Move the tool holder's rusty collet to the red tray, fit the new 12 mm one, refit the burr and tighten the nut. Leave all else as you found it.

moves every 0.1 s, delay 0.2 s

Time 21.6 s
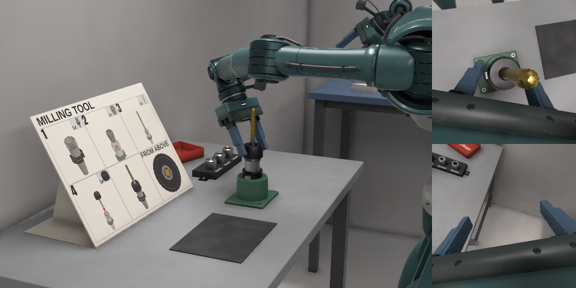C517 R595589757430567523499467594110e681607725 L527630650534586463427500432059e530566600

hold
hold
hold
L500501501500489500500
L500501501500477500500
L501501501501464500500e489499476
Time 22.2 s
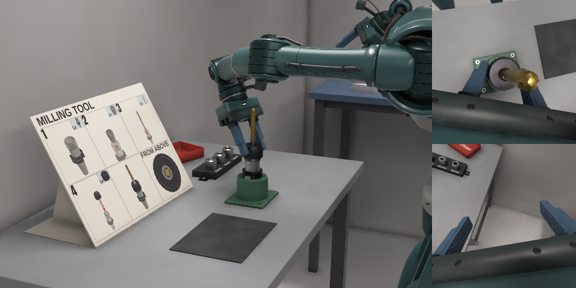C517 R595589757430567523499467594110e681607725 L527630650534586463427500431050e530566600

L501501502501454501500
L500502502501449501500
L500502502501447500500
L499502502501447500500
L499502502501448500500e494492450
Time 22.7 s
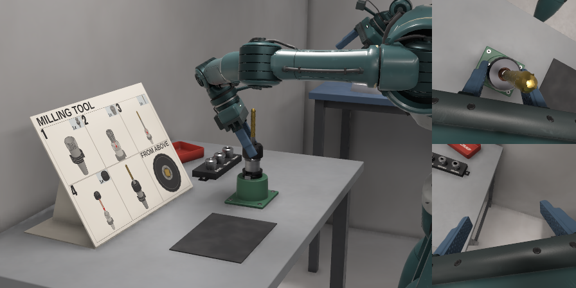C517 R595590757430567523499467594110e681606725 L528629651550587497494500400050e525566586

L498502502501447500500
L498502502500448501500
L497502501500452501500e503478470
L497502501501456501500e504469484
L497501500501462501500
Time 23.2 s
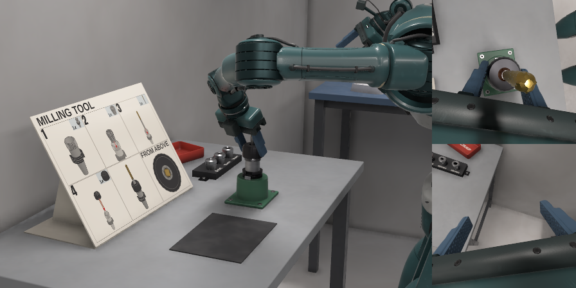C517 R595589757430567523499467594110e681606724 L527629652531587539578500437050e523561561

L498501500501468500500e505466505
L498501500500473500500
L498501500500474501500e506472514
L498501499500474501500e505482512
L498501499500474500500
